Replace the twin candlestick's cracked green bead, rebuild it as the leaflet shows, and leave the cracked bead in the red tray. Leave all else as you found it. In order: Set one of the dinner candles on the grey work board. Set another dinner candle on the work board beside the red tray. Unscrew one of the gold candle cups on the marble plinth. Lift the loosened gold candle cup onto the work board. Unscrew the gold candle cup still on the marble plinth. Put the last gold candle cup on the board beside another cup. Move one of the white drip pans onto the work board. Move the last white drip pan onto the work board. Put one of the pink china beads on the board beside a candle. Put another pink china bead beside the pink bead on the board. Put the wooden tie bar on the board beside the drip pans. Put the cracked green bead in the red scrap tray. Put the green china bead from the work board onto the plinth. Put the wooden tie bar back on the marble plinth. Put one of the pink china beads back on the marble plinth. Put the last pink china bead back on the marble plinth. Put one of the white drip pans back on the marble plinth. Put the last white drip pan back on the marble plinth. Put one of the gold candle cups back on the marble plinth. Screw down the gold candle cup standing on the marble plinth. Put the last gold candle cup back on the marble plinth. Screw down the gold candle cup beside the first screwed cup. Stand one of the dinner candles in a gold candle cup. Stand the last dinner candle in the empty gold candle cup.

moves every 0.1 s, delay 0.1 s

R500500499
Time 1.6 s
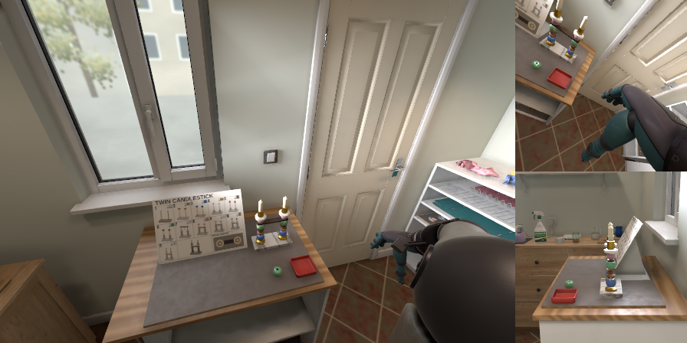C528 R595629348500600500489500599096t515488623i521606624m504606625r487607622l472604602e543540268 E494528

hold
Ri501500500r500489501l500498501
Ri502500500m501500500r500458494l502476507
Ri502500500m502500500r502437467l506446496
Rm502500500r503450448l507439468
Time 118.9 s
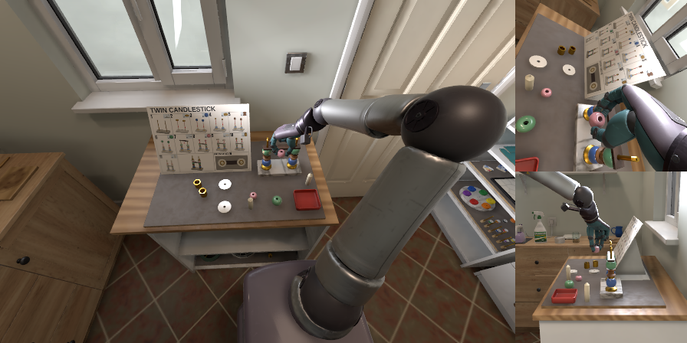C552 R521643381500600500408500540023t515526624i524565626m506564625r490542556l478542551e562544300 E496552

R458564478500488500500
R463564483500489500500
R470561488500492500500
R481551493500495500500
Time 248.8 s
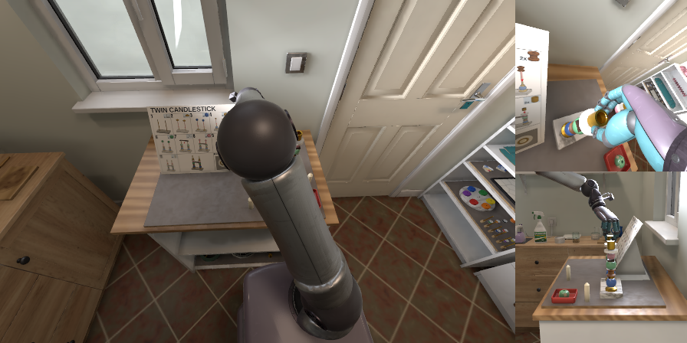C552 R511633396500600499576501565022t514528624i524566625m506564624r490543556l478542551e500544294 E496552

R500499501501571499500
R501500500501569500500
R501500500500562500500t505518495m501494499
R502500499500544500500t503511497i499494498m500497499
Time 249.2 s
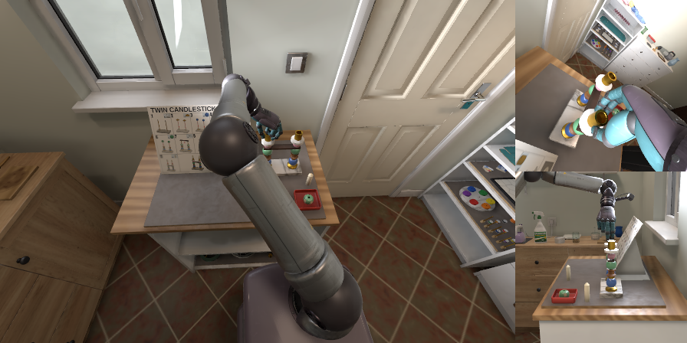C552 R510633396500600500599500489022t514528624i524566625m505564624r490543556l478542551e488561308 E496552

R502500500500510500500t501502500i500499500m500499500
R502500500500476500500t500498500i500502500m499501499
R502499500500450500500t501496500i500504500m500504500
R501499499500437500500t501497500i500505500
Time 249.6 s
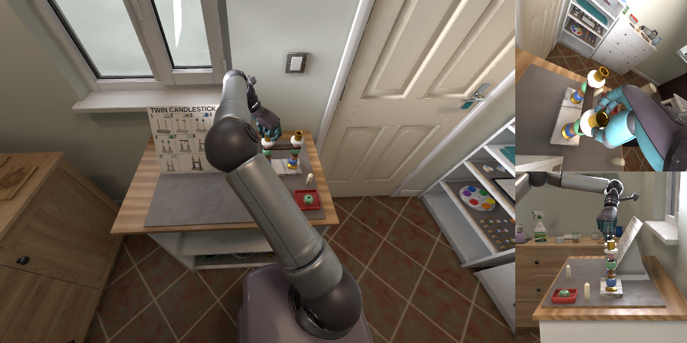C552 R510633396500600500598500482026t514525624i524567625m505566625r490543556l478542551e488566313 E496552

R501499498500432500500i500502500m500503500
R501499498501431500500t500499500
R500500498501430500500
R500500498501432500500
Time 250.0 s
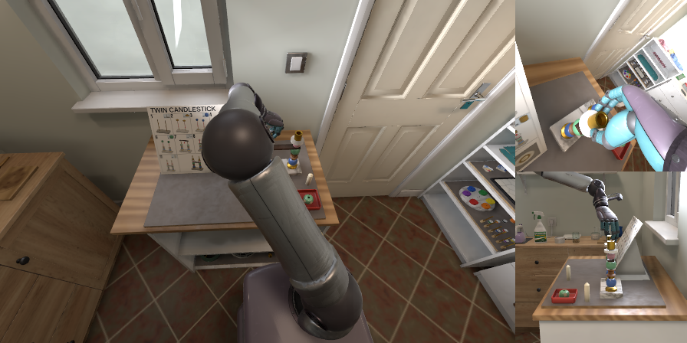C552 R511633397500600499582501558032t514523624i524570625m505569624r490543556l478542551e493550298 E496552

R500500498501439500500t500499500m500501500r500499502l500499501
R500499499501446501500i500501500m501502500r501497503l501497503
R500498499501451501500t501499500r500498506l501498505
R501497500501455501500r500499504
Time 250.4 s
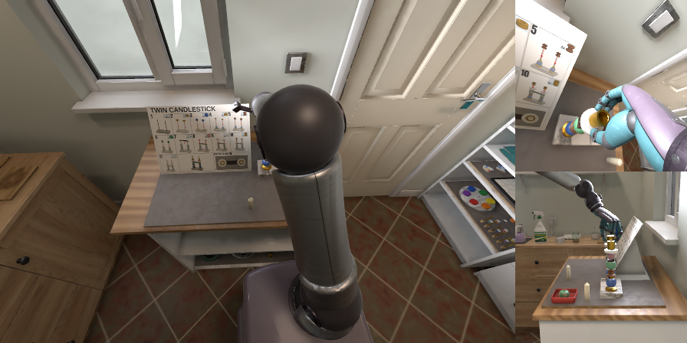C552 R510634396500600498523502597033t514522624i524571625m506571624r490540558l478540553e512539292 E496552

R502497500502458501500m500501500l500500502
R502497500501460501500m500501501r500500502l500500503
R502497499501458501500i500501500r500500502
R501497500500455502500r500500502l500500503
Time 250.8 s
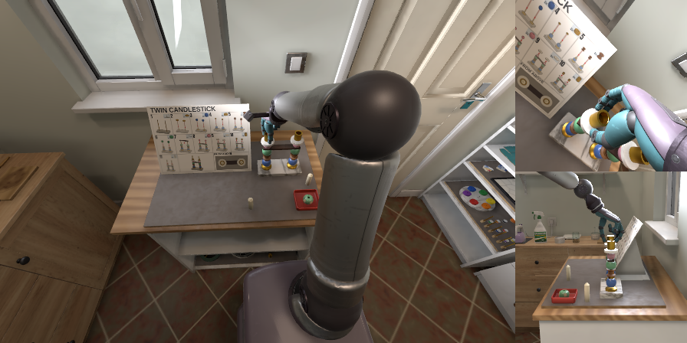C552 R510633396502600499473501596035t515522624i524571625m506572625r490540563l478539557e531537295 E496552

R501497500500452502500r500500502
R501497500500445502500r500500502
R501497500500438502500r500500502l501500501
R501497500500433503500
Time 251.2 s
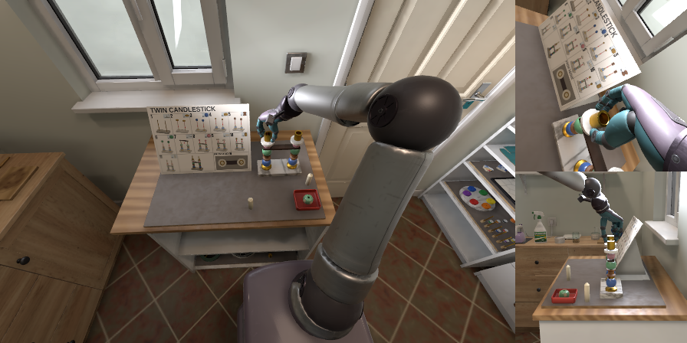C552 R510633396502600500423502564035t515522624i524572625m506572625r490540565l478539559e550542303 E496552

R502497500500431503500t500504500i500495500m500495500
R502498500499430502500i500491500
R502499499499431501500t500504500i500496500m500495500
R502500499499437500500t500501500i500496500m500495500
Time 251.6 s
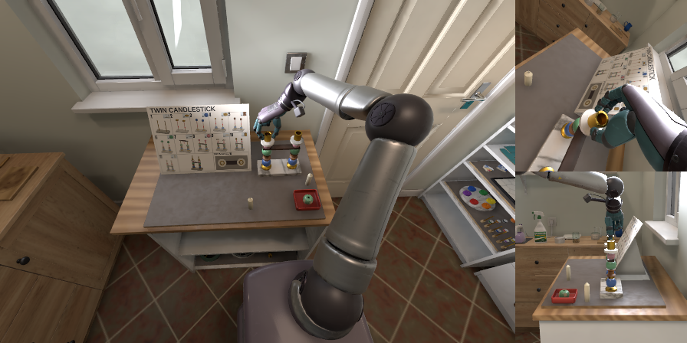C552 R509632397501600501401501488027t515525624i524566625m506568625r490540566l479539560e561557319 E496552

R502500498499449500500t500503499i499499499m500498499
R501500498499481500500t500510498i499495499m500496498r500500498l500500498
R502500498499515500500t501516496i498492498m500494497r500500497
R502499498499544500500t501517495i499492498m500494497r500500497l501500497
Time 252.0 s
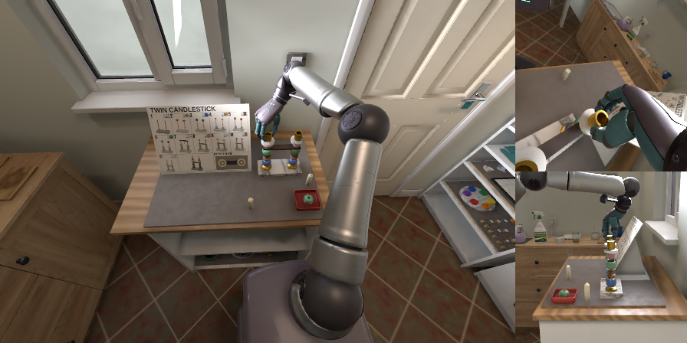C552 R510633396500600501417501444024t516526624i524566625m506565625r490540565l479539559e556570331 E496552

R501499498499560500500t502517495i499491497m500492497r500500497
R501499499500567501500r500500497l501501497
R500499498500570501500t503516496i498491498r500500497
R501500498500571501500r500500497l500500498
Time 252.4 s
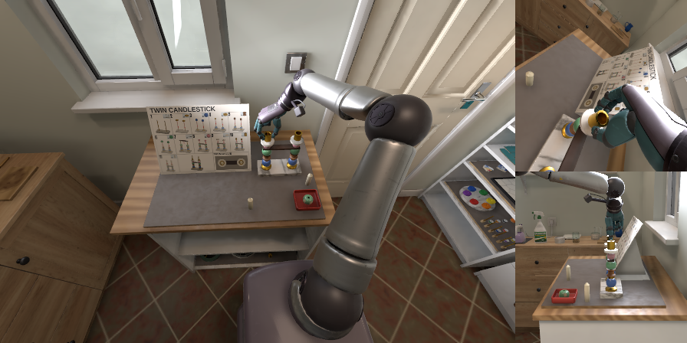C552 R510633396501600500400501508023t514527624i524565625m506565624r490540561l479540555e562558319 E496552

R501500498500570500500r500501497l500500498
R501500499501564500500
R501500499501557500500t504517495r500501498l500501498
R501500498501551500500
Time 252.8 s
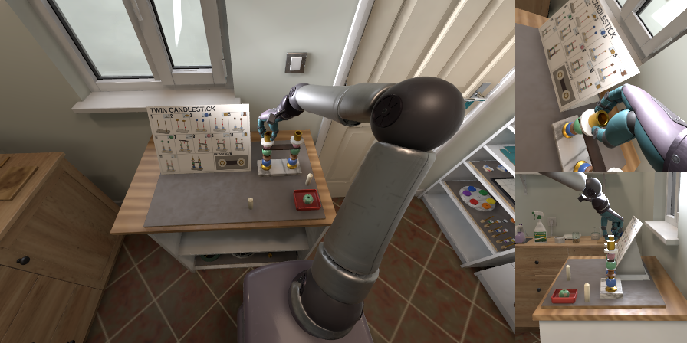C552 R510633397501600499435501576023t514528624i524565625m506565625r490541558l479540553e552542303 E496552

R501500498501546500500
R500500499501543500500i499490497r499501499l500501499
R500500499501540500500
R500500499501541500500
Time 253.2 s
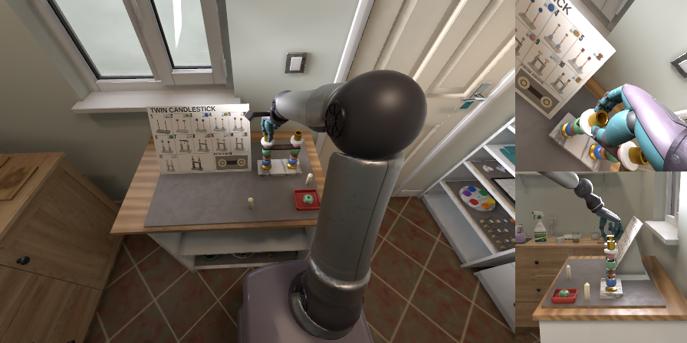C552 R510633397500600499484501599022t514528624i524565625m506565624r490542557l478541552e533536295 E496552

R500500499500543500500t504516496r500501499
R501500499500546500500
R501500499501551499500
R501500499501559499500
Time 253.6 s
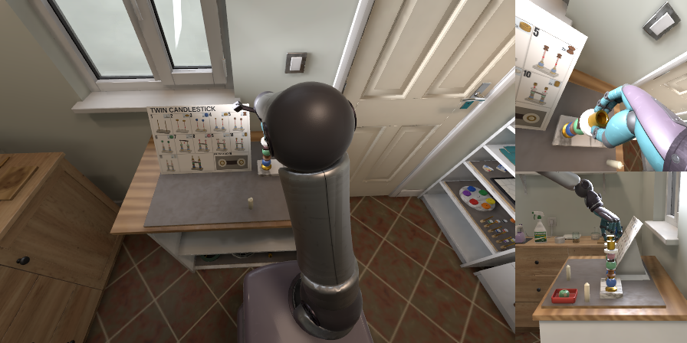C552 R510633397499600499534501594022t515527624i524565625m506564624r490542556l478542551e514538293 E496552

R500500499501566498500
R500500499500570499500
R500501499500571499500t503518495m499494498r500501500
R500501499500571499500
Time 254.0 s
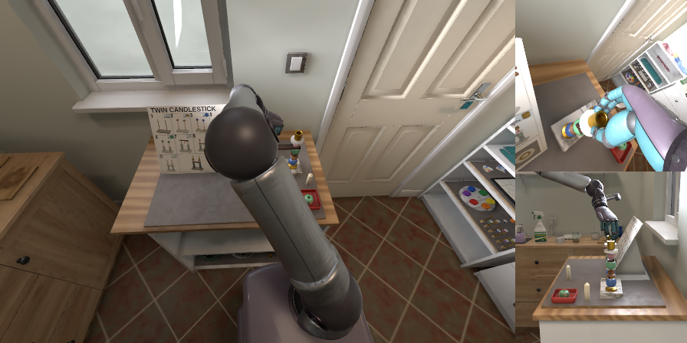C552 R511633397499600500590501544023t514527624i524564625m506564624r490543556l478542551e495549297 E496552

R500502499500567499500
R500502499499560499500t507518495i498492498
R501502499499546500500
R501502499499527500500
